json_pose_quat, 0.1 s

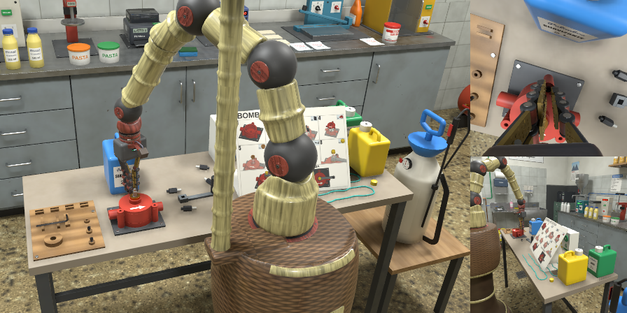R 474 323 83, 1 0 -100, 37 -93 1, 7. Base. Camera -930 528 1012, 81 -32 -50, -33 -94 6
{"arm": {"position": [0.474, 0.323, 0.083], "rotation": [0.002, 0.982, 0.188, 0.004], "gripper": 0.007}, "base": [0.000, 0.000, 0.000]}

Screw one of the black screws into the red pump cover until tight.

{"arm": {"position": [0.472, 0.325, 0.083], "rotation": [0.002, 0.996, -0.086, 0.003], "gripper": 0.000}}
